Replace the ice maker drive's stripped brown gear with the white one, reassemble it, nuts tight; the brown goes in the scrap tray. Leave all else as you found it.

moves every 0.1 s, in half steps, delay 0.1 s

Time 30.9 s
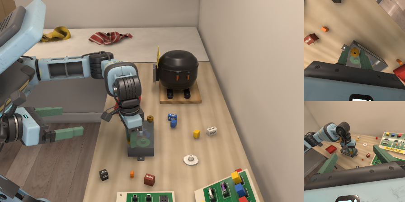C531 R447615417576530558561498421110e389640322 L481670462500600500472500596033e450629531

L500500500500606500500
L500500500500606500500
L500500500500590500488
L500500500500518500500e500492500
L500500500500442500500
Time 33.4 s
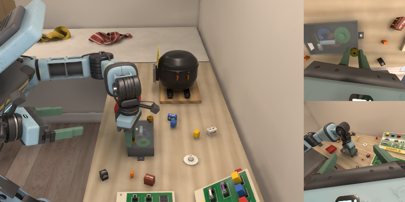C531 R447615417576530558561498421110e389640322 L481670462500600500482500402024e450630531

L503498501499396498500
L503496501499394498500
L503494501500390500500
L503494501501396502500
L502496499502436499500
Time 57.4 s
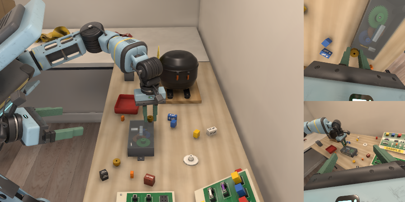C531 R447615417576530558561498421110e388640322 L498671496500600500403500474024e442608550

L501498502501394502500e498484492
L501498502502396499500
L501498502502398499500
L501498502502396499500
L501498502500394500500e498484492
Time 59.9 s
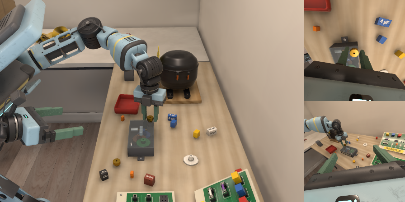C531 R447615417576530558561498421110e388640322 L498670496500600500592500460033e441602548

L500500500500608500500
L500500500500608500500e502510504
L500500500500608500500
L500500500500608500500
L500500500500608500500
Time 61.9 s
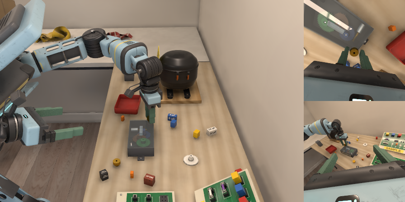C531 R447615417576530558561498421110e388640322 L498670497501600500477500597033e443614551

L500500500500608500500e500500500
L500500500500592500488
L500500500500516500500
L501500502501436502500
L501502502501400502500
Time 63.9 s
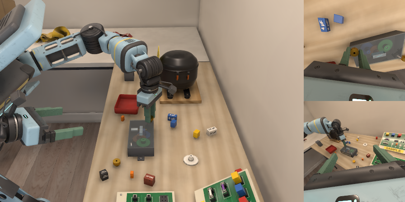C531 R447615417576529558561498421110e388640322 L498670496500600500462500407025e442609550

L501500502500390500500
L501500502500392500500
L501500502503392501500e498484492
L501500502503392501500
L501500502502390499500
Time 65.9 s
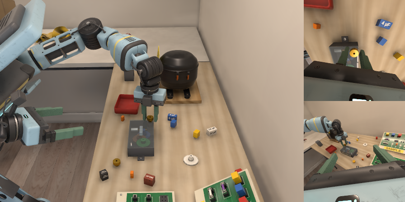C531 R447615417576530558561498421110e388640322 L498670496500600500594500465033e442603548

L500500500500608500500
L500500500500608500500
L500500500500608500500e499510507
L500500500498610501500
L500500500498608501500
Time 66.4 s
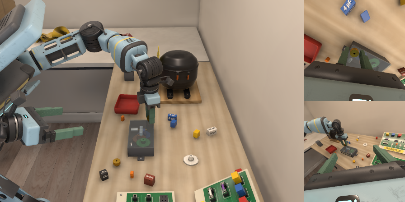C531 R447615417576529558561498421110e388640322 L498670496500600501519501402033e442606549

L500500500500608500500e501506502
L500500500500610500500
L500500500500610500500
L500502500500610500500
L500500500498610501500
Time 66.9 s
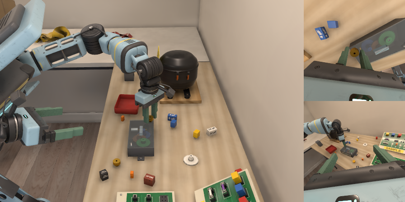C531 R447616417576530558561498421110e388640322 L498670496500600501426501433033e443609550

L500500500498608501500e501506502
L500500500500608500500
L500498500500610500500
L500500500500610500500
L500500500500610500500e501508502
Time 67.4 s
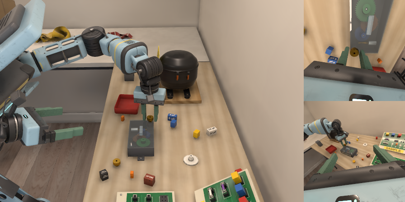C531 R447615417576530558561498421110e388640322 L498670497500600501404500529033e443612551

L500500500498608501500
L500500500498610501500
L500500500500608500500e500502500
L500500500500610500500
L502500499500610500500
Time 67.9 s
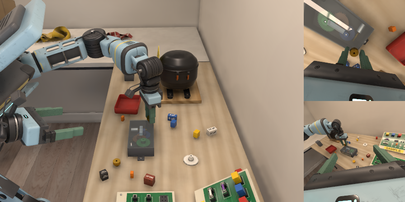C531 R447616417576530558561498421110e388640322 L498670497500600500465500594033e443614551

L500500500500610500500
L500500500500594500488e500500500
L500500500500518500500
L500500500500436500500
L501500502500398500500
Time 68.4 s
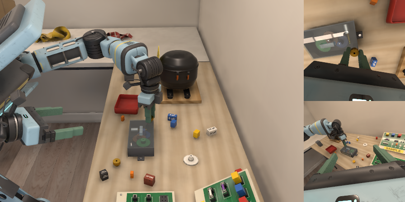C531 R447615417576529558561498421110e388640322 L498670496500600500531500595025e443615551

L500500500500390500500
L500500500500390500495e499490498
L500500500500390500500
L500500500500390500500
L500500500500392500500
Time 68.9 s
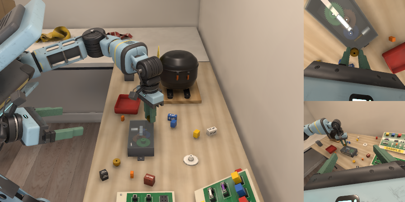C531 R447616417576530558561498421110e388640322 L498670496500600500435500576024e443613551

L500500500500390500500e500486496
L500500500501392502500
L500500500501390502500
L500500500502390499500
L500500500502390499500
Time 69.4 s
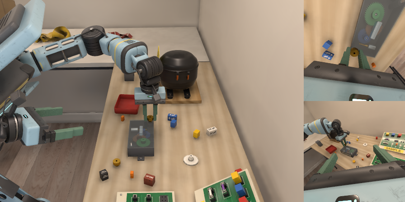C531 R447615417576530558561498421110e388640322 L498670496500600500400500494024e443611551

L500500500500392500500e498486496
L500500500500392500500
L500500500500390500500
L500500500500390500500
L500500500500392500500e498488496
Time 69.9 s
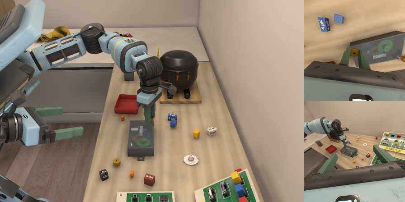C531 R447615417576530558561498421110e388640322 L498670496500600500464500407024e442609550

L501500502500392500500
L501500502500390500500
L501500502500390500500e499486494
L501500502501392502500
L501500502501390502500
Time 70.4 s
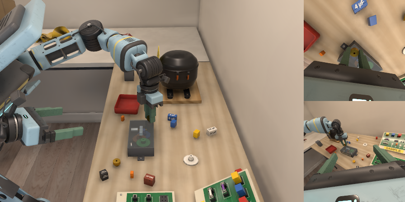C531 R447615417576529558561498421110e388640322 L498670496501600500552500415024e442605549

L501500502502390499500
L501500502502392499500e497480490
L501500502501392502500
L501500502501390502500
L501500502503398501500
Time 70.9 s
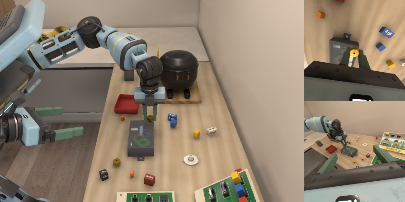C531 R447615417576529558561498421110e388640322 L498670496500600500599500511024e441601547

L501500502502436499500
hold
hold
L501500502500500500500
L501500502500508500510
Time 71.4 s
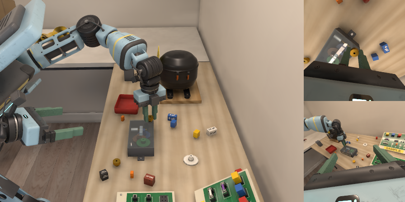C531 R447615417576529558561498421110e389640322 L498670496500600500588500548024e441600546

L501500502500546500509
L500502500500588500500
L499502498500606500500e503512505
L499500498500610500500
L500500500500610500500
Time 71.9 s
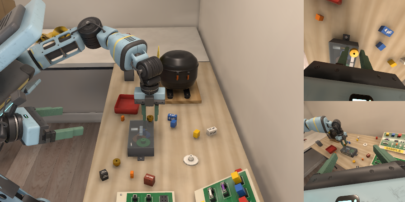C531 R447615417576530558561498421110e388640322 L498670497501600500599499485033e441602547

L500502500500608500500
L500500500498608501500e502508504
L500500500500610500500
L502498499500610500500
L500500500500610500500
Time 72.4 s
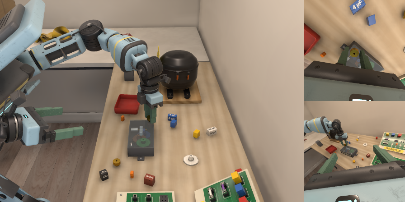C531 R447615417576529558561498421110e388640322 L498670497500600500548500412033e442605549

L500500500500608500500
L500500500500610500500
L500500500500610500500e501506502
L500500500498610501500
L500500500498610501500
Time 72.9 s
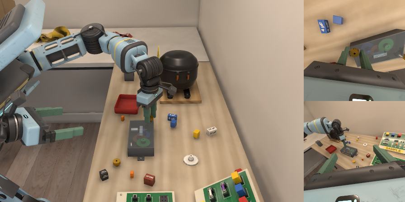C531 R447616417576530558561498421110e388640322 L498670496500600501441501419033e443609550

L500500500500610500500
L500500500500610500500
L500500500500608500500e502504499
L500500500500608500500
L500500500500610500500
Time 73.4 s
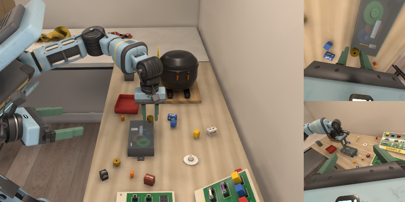C531 R447616417576530558561498421110e388640322 L498670497500600501400500508033e443612551

L500500500500610500500
L500500500498608501500e502502499
L500500500500610500500
L500500500500610500500
L500502500500610500500
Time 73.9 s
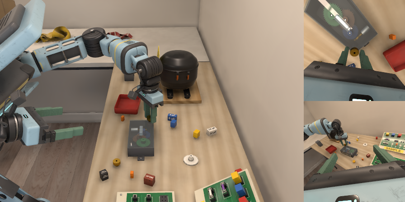C531 R447615417576529558561498421110e388640322 L498670496501600500456500590033e443613551

L502500499500608500500
L500498500500608500500
L500500500500594500488e500502500
L500500500500518500500
L500500500500438500500
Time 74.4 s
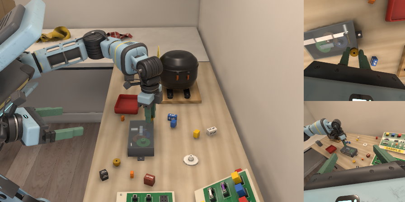C531 R447616417576530558561498421110e388640322 L498670496500600500543500590025e443616551

L500500500500398500500
L500500500500390500500e499490498
L500500500500390500495
L500500500500390500500
L500500500500392500500e499492498
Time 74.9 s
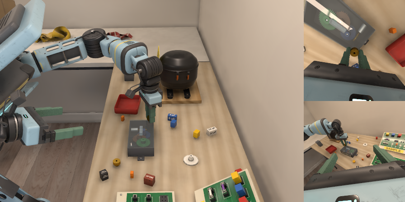C531 R447615417576530558561498421110e388640322 L498670497501600500452500588024e443614551

L500500500500392500500
L500500500500390500500
L500500500500390500500e502490495
L502500499500390500500
L502500499500390500500
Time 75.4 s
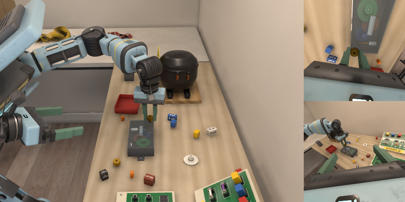C531 R447615417576529558561498421110e388640322 L498670497501600500401501515024e443612551

L502500499500392500500e500490496
L502500499500392500500
L502500499500390500500
L502500499500390500500e501488493
L502500499500390500500
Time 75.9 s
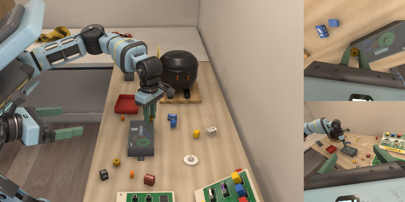C531 R447615417576530558561498421110e388640322 L497670497500600500445500417024e443610550

L502500499500392500500
L503500501502390499500e499486494
L503500501502392499500
L503500501500390500500
L503500501500390500500
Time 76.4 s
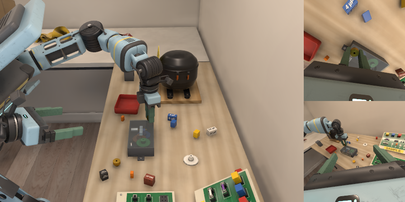C531 R447615417576529558561498421110e388640322 L497670496500600500542500409024e442606549

L503500501502390499500e497480490
L503500501502392499500
L503500501502390499500
L501500502500390500500
L501500502500390500500
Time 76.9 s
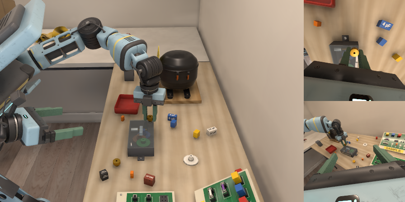C531 R447615417576530558561498421110e388640322 L498670496501600500598499480024e442603548

L501500502501400502500
L501500502501436502500
L501500502500476500500
hold
hold
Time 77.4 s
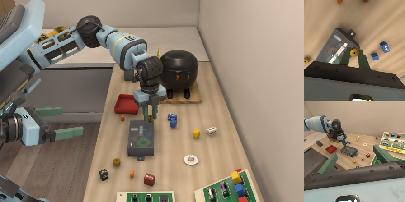C531 R447615417576529558561498421110e388640322 L498670496501600500588500548024e441600547

L501500502500544500510e500500500
L501500502500590500509
L501500502500606500500
L500500500500606500500
L499500498500606500500
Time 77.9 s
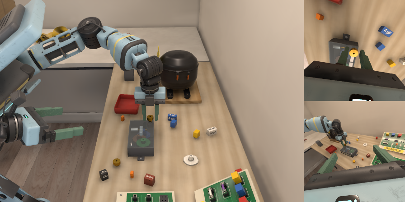C531 R447615417576530558561498421110e388640322 L498670497500600500599500487033e441602548

L500500500500606500500e502510504
L498502501500608500500
L500500500500608500500
L500500500500606500500
L500500500500606500500e500508504
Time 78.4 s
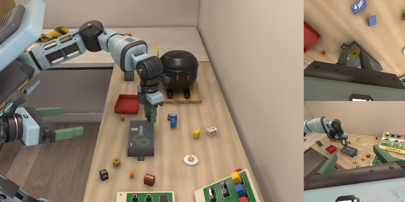C531 R447615417576530558561498421110e388640322 L498670496500600500542500409033e442606549

L500500500500606500500
L500500500500606500500
L500500500498606501500
L500500500498606501500e503508501
L500500500500606500500
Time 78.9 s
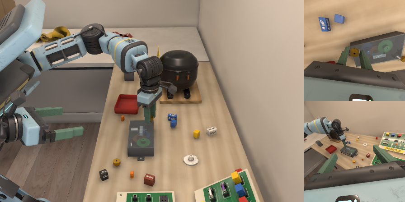C531 R447615417576530558561498421110e388640322 L498670497500600500446500416033e443609550

L500500500500606500500
L500500500500606500500
L500500500500604500500e499504503
L500500500500608500500
L500500500500606500500
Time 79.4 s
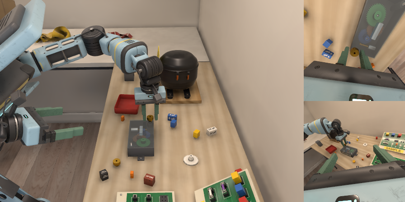C531 R447615417576530558561498421110e388640322 L498670497500600501400500499033e443611551

L500500500498606501500
L500500500498608501500e501506502
L502500499500608500500
L502500499500606500500
L500502500500604500500
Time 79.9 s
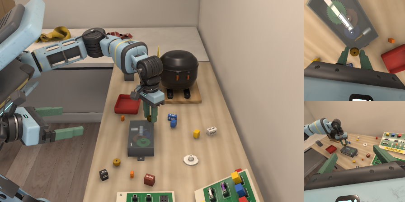C531 R447615417576530558561498421110e388640322 L498670496500600500446500584033e443613551

L500500500500592500488
L498500501500520500500e501494497
L500500500500442500500
L500500500500404500500
L500500500500396500500
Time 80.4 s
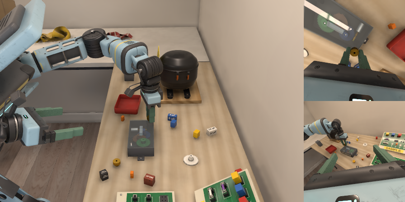C531 R447616417576530558561498421110e388640322 L498670497500600500461500592025e443614551

L500500500500396500495
L500500500500396500500e499490498
L499500498500398500500
L499500498500398500500
L501500497500398500500
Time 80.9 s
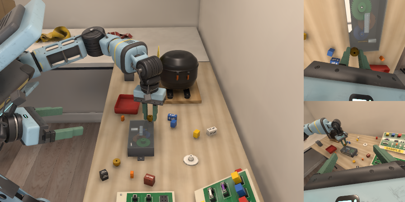C531 R447615417576529558561498421110e388640322 L498670497500600500402500520025e443612551

L502500499500398500500e501486493
L502500499500398500500
L502500499500398500500
L504500498500398500500
L504502498500396500500
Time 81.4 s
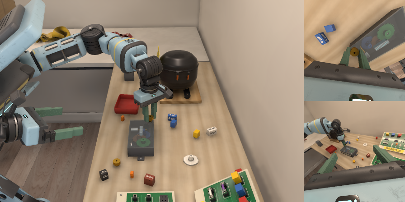C531 R447615417576530558561498421110e388640322 L497670497500600500428500431025e443610551

L504502498500398500500e499486494
L504502500500398500500
L504502500502396499500
L504502500502398499500
L503502501500398500500
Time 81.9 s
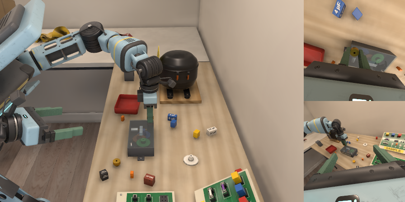C531 R447615417576529558561498421110e388640322 L497670496500600500506500400025e442607549

L503502501500398500500
L504500503502394499500e496480493
L504498503502392499500
L504496503502390499500
L502494504502398499500
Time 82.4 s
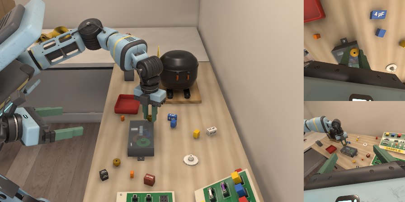C531 R447615417576529558561498421110e388640322 L498669496500600500591500459025e442604548

L502496504502436499500
hold
L501498502
L501498502500500500500
L501496502500502500500
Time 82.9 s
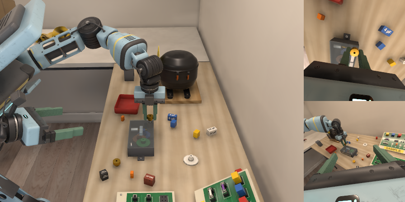C531 R447616417576530558561498421110e388640322 L498669496500600500600500497025e441602547

L498480505500508500500
L496464509500520500500
L486464516500546500500
L478476522500572500500
L472488530500590500500e483500538
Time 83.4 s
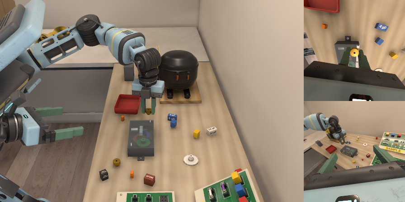C531 R447615417576529558561498421110e388640322 L496663498500600500598500479025e440600550

L472496532500600500500e478504545
L470500533500602500500e480510544
L470500533500602500500e478512545
L470504533498602501500e479514542
L470512533499600503500
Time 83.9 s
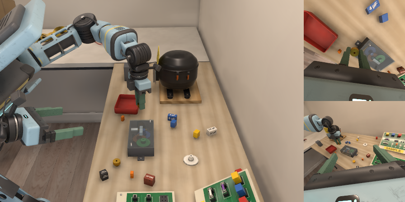C531 R447615417576530558561498421110e388640322 L488662507501600500543500410025e434602562

L472536530501592502500
L479558524500576500500
L488572515500546500500
L496568504
L497552499500502500500e504516500
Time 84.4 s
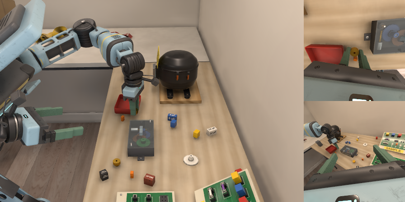C531 R447615417576530558561498421110e388640322 L482675514500600501470500405025e431610570

L500536500e502504499
L500516500e500500500
Le500500500
hold
hold
L500500500500500500515
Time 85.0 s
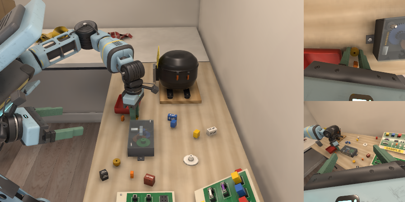C531 R447615417576530558561498421110e388640322 L482682514500600500470500405025e431612570

hold
hold
hold
L500488500
L500466500
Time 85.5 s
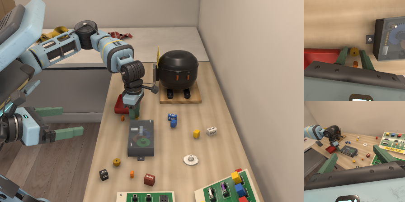C531 R447615417576530558561498421110e388640322 L482681514500600500470500405040e431612570

L502438499
L500414500
L504404487499498494500
L511412465500492482500
L516438438499484471518e504458473
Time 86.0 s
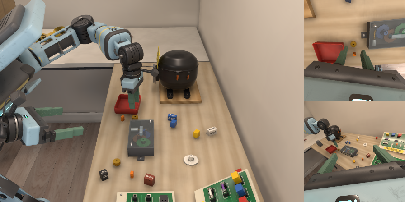C531 R447615417576530558561498421110e388640322 L483661512504600500471501404040e430606570

L523470417496478462500
L526490406494476456500
L526498404493476454500
L523502412491478460500
L518510426492482466500e523486448
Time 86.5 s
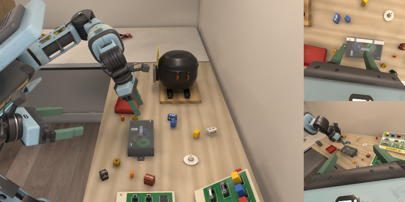C531 R447616417576530558561498421110e388640322 L489655489541591501493504400058e434598560

L512518449492488475500e518494460
L508524476495494487500
L503524492
hold
hold
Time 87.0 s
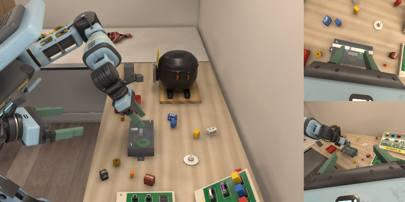C531 R447616417576530558561498421110e388640322 L492660479554584501501500400058e438597550

hold
hold
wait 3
L501514502500500500496
L501530502
L500540500
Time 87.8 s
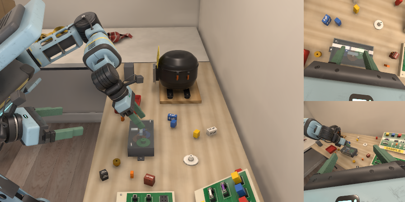C531 R447615417576529558561498421110e388640322 L492662479554584501501500400054e439598550

L500538500
L500532500
L500520500
L500512500
hold
